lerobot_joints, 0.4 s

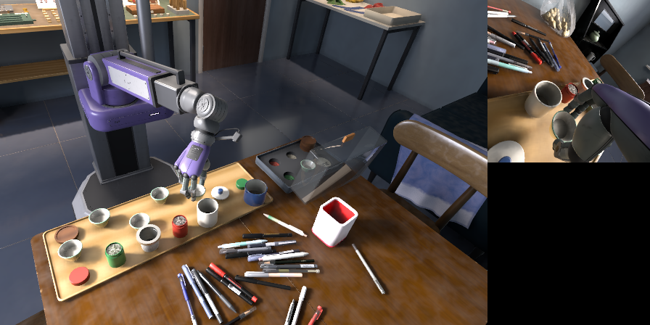R joints -13 99 93 -34 -85 68, 677 45 69, 0 0 -100, 56 -83 0, 44, tips 15 18 122, 24 78 123, 6 76 123, -8 29 72, -16 30 63. Torso joints 429. Base. Camera 1216 -217 682, -61 47 -64, 54 84 10
{"j1.pos": -13.0, "j2.pos": 99.2, "j3.pos": 93.3, "j4.pos": -34.2, "j5.pos": -85.0, "j6.pos": 67.7, "grip.pos": 47, "thumb_x.pos": 15.4, "thumb_y.pos": 18.2, "thumb_z.pos": 121.7, "index_x.pos": 23.7, "index_y.pos": 77.7, "index_z.pos": 122.8, "middle_x.pos": 6.3, "middle_y.pos": 76.3, "middle_z.pos": 122.9, "ring_x.pos": -8.2, "ring_y.pos": 29.4, "ring_z.pos": 72.3, "little_x.pos": -16.4, "little_y.pos": 30.2, "little_z.pos": 62.8, "t1.pos": 428.5, "forward.pos": 0.0, "left.pos": 0.0, "turn_left.pos": 0.0}

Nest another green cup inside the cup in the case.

{"j1.pos": -18.6, "j2.pos": 103.7, "j3.pos": 120.7, "j4.pos": -34.5, "j5.pos": -89.6, "j6.pos": 66.4, "grip.pos": 31, "thumb_x.pos": 15.5, "thumb_y.pos": 30.9, "thumb_z.pos": 119.0, "index_x.pos": 23.3, "index_y.pos": 72.8, "index_z.pos": 122.4, "middle_x.pos": 6.2, "middle_y.pos": 67.4, "middle_z.pos": 121.0, "ring_x.pos": -8.1, "ring_y.pos": 27.8, "ring_z.pos": 66.2, "little_x.pos": -16.1, "little_y.pos": 30.6, "little_z.pos": 58.4, "t1.pos": 428.5, "forward.pos": -0.1, "left.pos": 0.1, "turn_left.pos": 0.0}
